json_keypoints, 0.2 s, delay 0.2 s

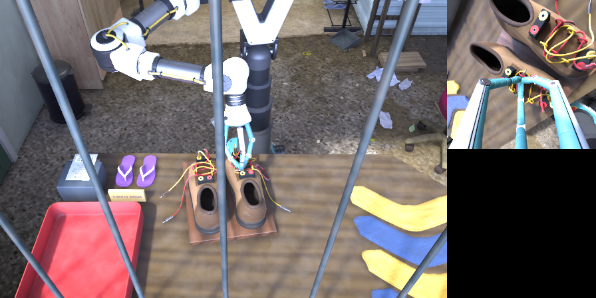R 506 -157 920, 37 2 -93, -93 -5 -37, 0, tips 0 -6 198, 2 4 199, -6 2 198. Base. Camera 1298 -304 1835, -69 8 -72, 14 99 -2
{"arm": {"points": [461.0, -160.0, 1031.0, 514.8, -156.9, 923.3, 496.3, -158.0, 915.9], "thumb": [0.0, -6.0, 198.2], "index": [2.2, 3.6, 199.1], "middle": [-5.7, 1.6, 197.8]}, "base": [0.0, 0.0, 0.000]}

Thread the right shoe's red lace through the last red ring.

{"arm": {"points": [461.4, -153.8, 1029.6, 517.8, -158.3, 923.1, 495.4, -159.7, 914.1], "thumb": [0.0, 4.0, 194.2], "index": [-12.0, -6.8, 192.1], "middle": [6.7, -3.9, 192.8]}, "base": [0.0, 0.1, 0.000]}
